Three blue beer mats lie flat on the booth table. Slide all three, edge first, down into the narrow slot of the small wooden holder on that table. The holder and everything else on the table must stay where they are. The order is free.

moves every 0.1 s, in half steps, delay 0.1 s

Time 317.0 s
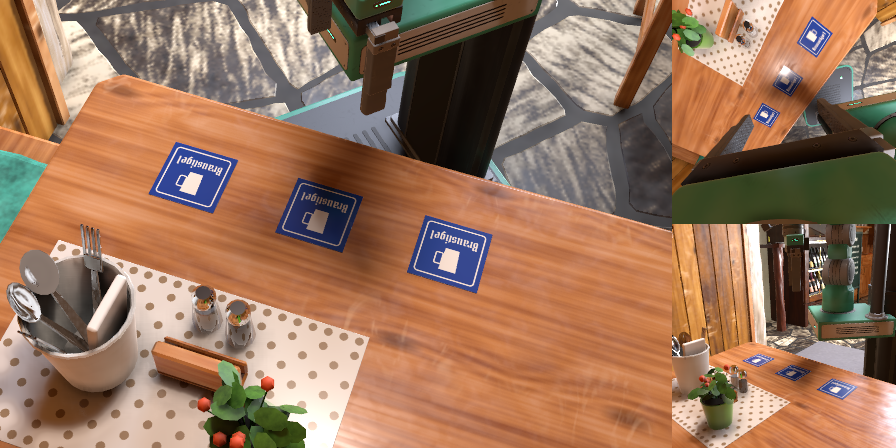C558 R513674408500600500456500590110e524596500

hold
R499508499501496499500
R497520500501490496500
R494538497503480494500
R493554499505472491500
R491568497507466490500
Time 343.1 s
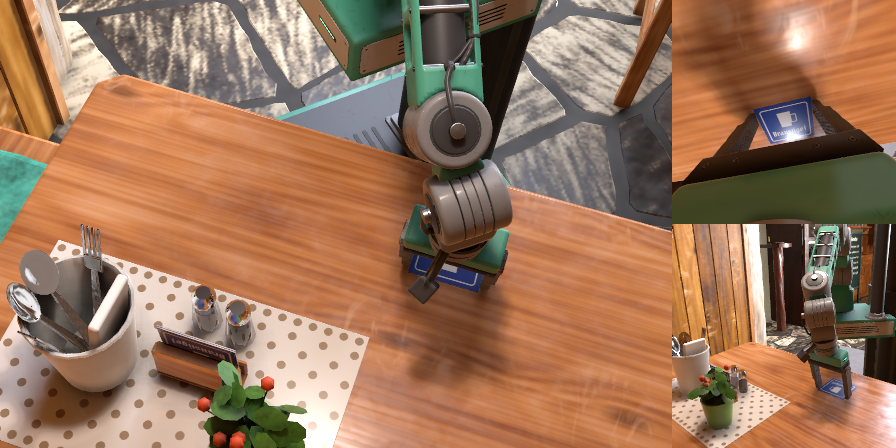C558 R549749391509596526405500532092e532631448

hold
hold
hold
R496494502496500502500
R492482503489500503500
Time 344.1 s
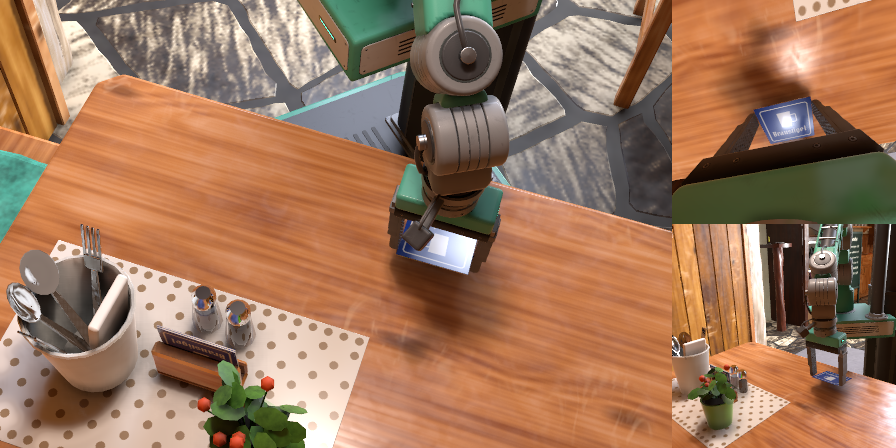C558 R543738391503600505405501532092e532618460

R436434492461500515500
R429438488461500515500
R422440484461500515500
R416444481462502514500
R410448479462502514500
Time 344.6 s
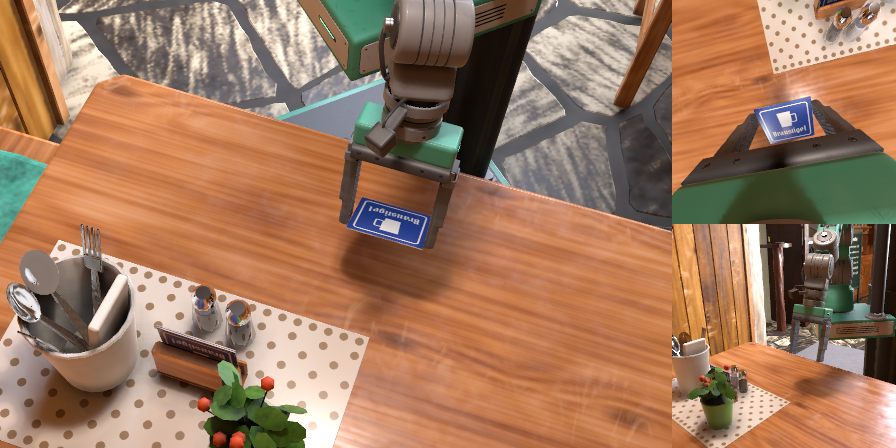C558 R526722389491595471405501532092e528605483

R406452474461500515500
R404454470461500515500
R406458466459500514500
R408462460459502514500
R412468456459502514500
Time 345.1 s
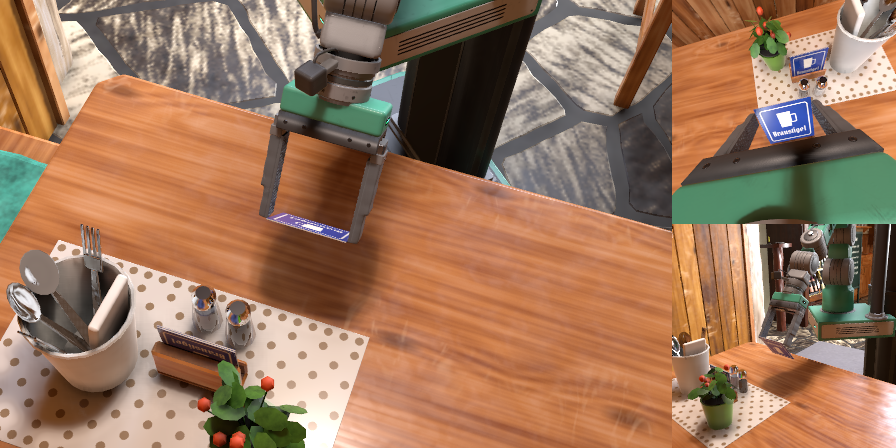C558 R502710382481578441405500532092e525601495

R418474450459500514500
R423484441459500514500
R429494433459500514500
R440506427462500514500
R448518429464500512500
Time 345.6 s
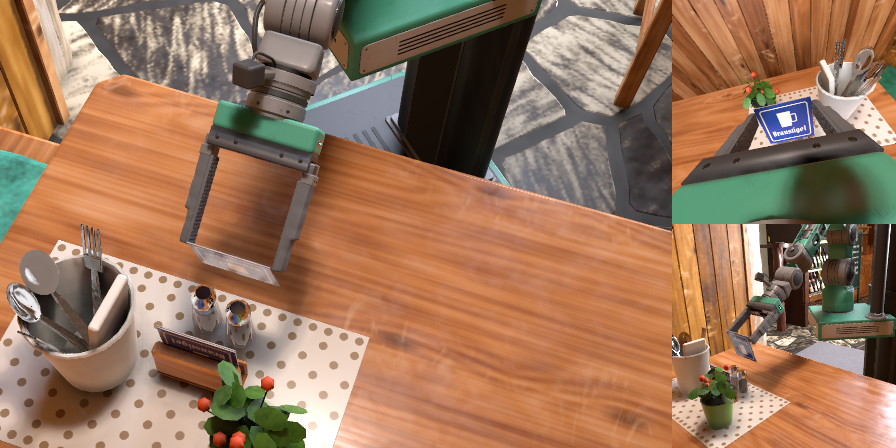C558 R482706367472551419405500532092e520605489

R462530445472500509500
R473538458479500505500
R485536475487500502500
R494530486493500502500
R500516494
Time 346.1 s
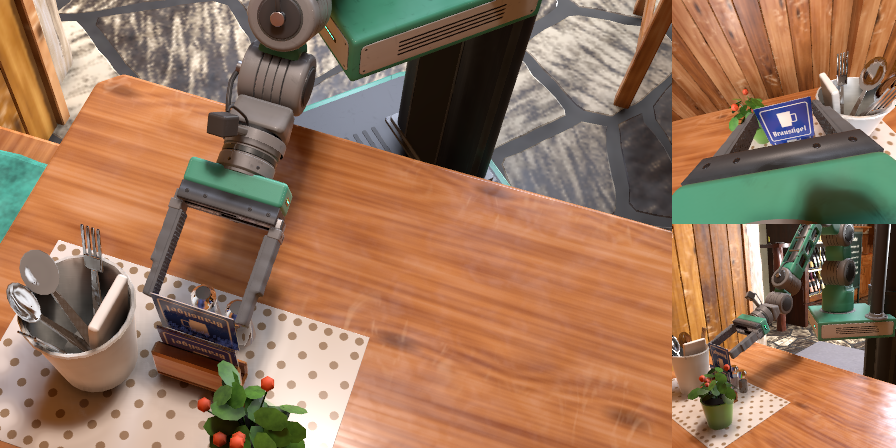C558 R474713356470534411405500532092e513616472

hold
hold
hold
hold
R500510500
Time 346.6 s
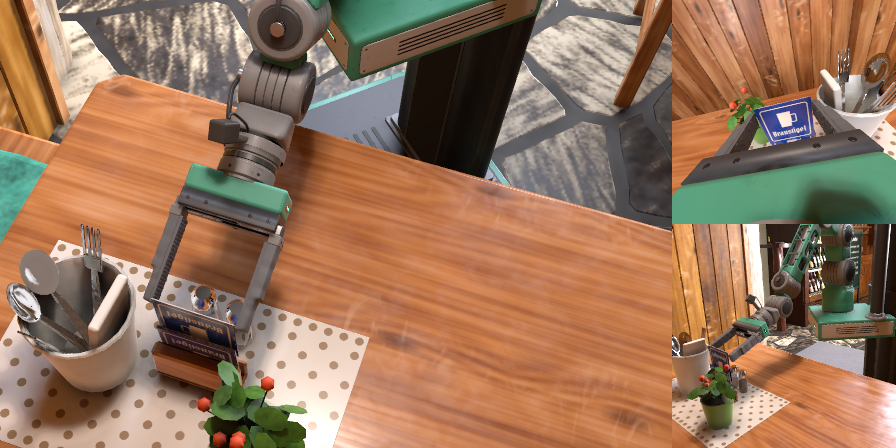C558 R474714356470533411405500532092e513618470

R499522499
R499536499
R499542499
R500544500
R500542500
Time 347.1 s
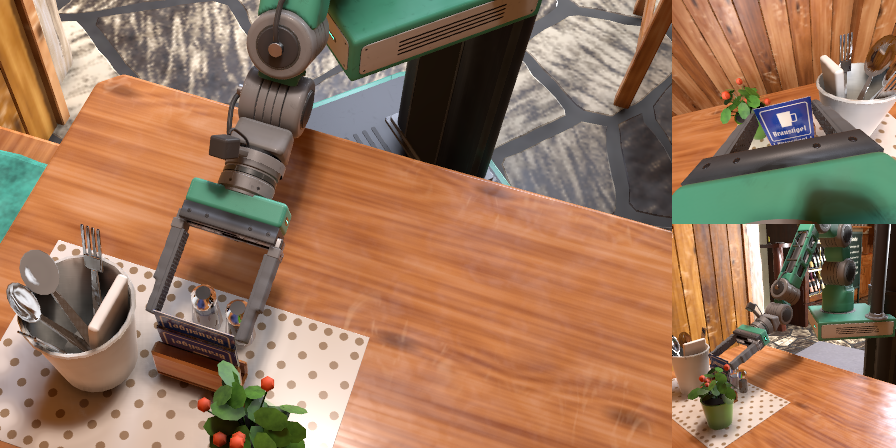C558 R474722355470533411405500532092e512622467

R501534501
R501528501
R500518500
R500512500
R500504500
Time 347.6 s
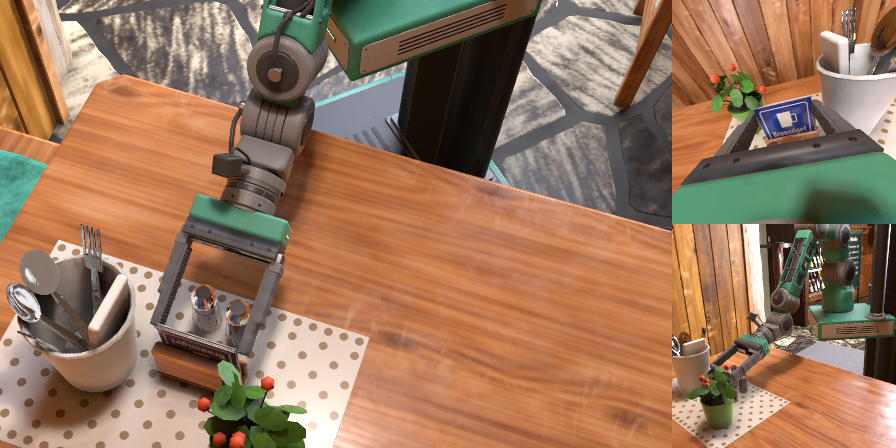C558 R474729355470533411405500532092e510627463

hold
hold
R500500500500500500507
hold
hold
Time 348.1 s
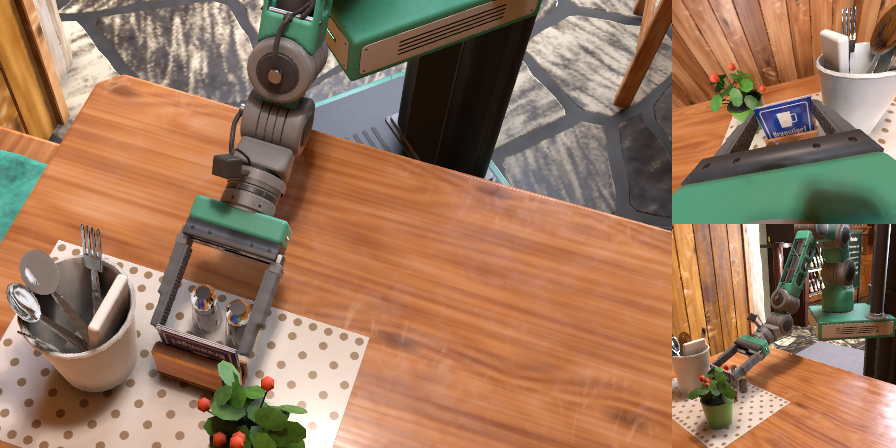C558 R474729355470533411405500532092e510627462

hold
hold
hold
R502498504
R503492514
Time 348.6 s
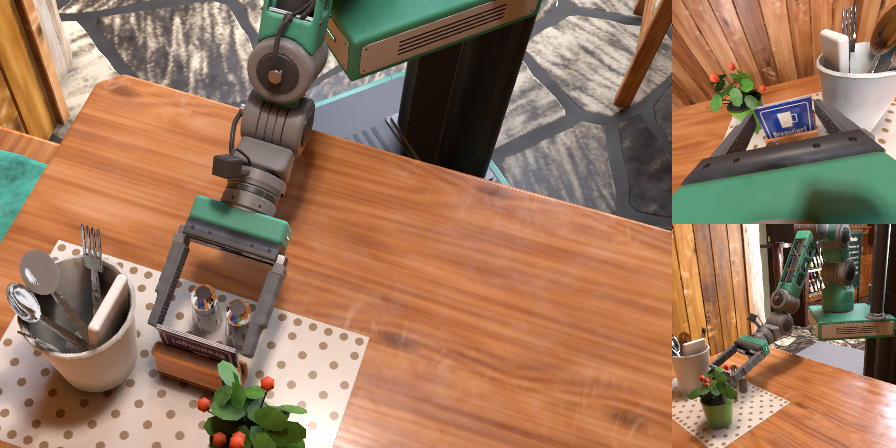C558 R474729355470533411405500532099e510627462

R508482527501500499500
R513470542504500498500
R519460556507500498511
R525452570513500495500
R526446577517500494500
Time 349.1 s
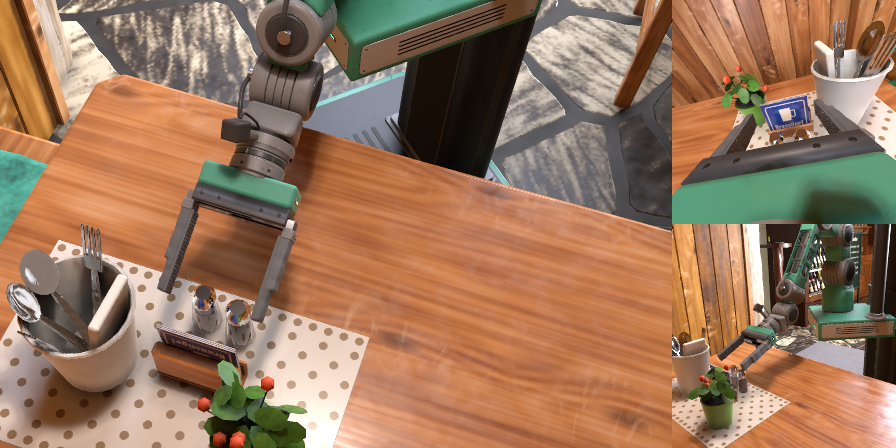C558 R478723365470536412405500532099e513620470

R526446577521500492500
R525450570522500494500
R520458557522500494500
R515466545520500494500
R511476535514500494500
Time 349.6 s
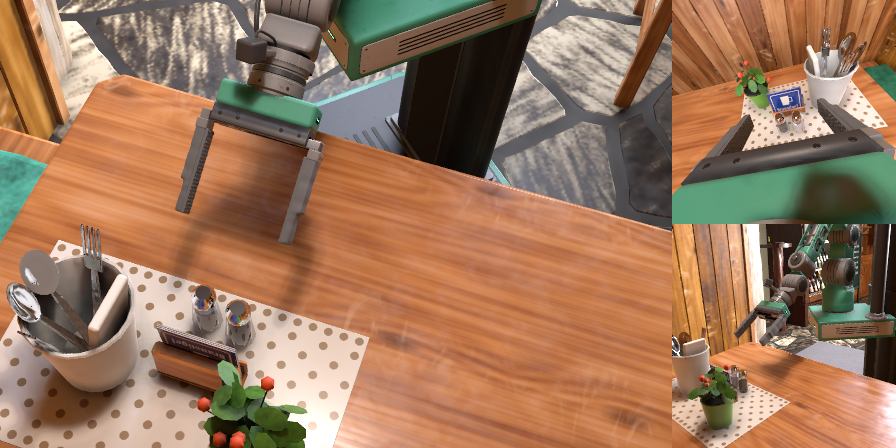C558 R484710383472553420405500532110e520605494

R508486524510500495500
hold
hold
hold
hold
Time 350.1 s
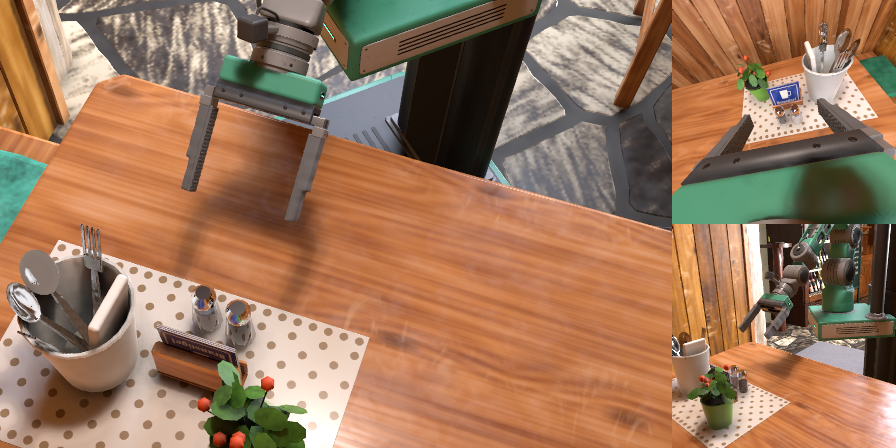C558 R485708387474558423405500532110e523602502

hold
hold
hold
hold
hold
